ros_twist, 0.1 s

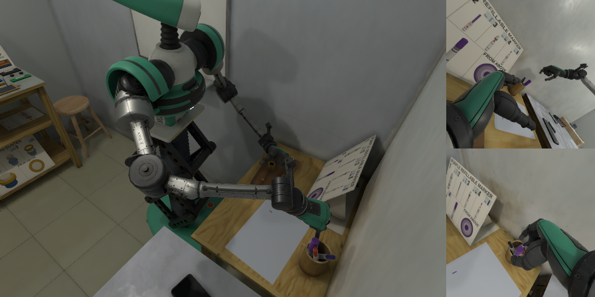R 632 -217 259, -5 32 -95, 96 27 4, 27, tips 15 18 125, 15 75 125, 6 44 73, -10 42 64, -22 40 58. L 454 48 157, 1 -100 6, -99 -2 -11, 96, tips 15 12 123, 21 -101 126, 4 -106 125, -12 -107 122, -28 -104 102. Base. Camera 588 -732 916, -33 68 -66, 89 45 1

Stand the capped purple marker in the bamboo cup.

right_twist: {linear: {x: -0.020, y: 0.001, z: 0.010}, angular: {x: 0.00, y: 0.00, z: 0.00}}
right_gripper: {position: 0.027}
right_thumb: {thumb_x: 0.000, thumb_y: 0.000, thumb_z: 0.000}
right_index: {index_x: 0.000, index_y: 0.000, index_z: 0.000}
right_middle: {middle_x: 0.000, middle_y: 0.000, middle_z: 0.000}
right_ring: {ring_x: 0.000, ring_y: 0.000, ring_z: 0.000}
right_little: {little_x: 0.000, little_y: 0.000, little_z: 0.000}
left_twist: {linear: {x: 0.000, y: 0.000, z: 0.000}, angular: {x: 0.00, y: 0.00, z: 0.00}}
left_gripper: {position: 0.096}
left_thumb: {thumb_x: 0.000, thumb_y: 0.000, thumb_z: 0.000}
left_index: {index_x: 0.000, index_y: 0.000, index_z: 0.000}
left_middle: {middle_x: 0.000, middle_y: 0.000, middle_z: 0.000}
left_ring: {ring_x: 0.000, ring_y: 0.000, ring_z: 0.000}
left_little: {little_x: 0.000, little_y: 0.000, little_z: 0.000}
cmd_vel: {linear: {x: 0.000, y: 0.000}, angular: {z: 0.00}}
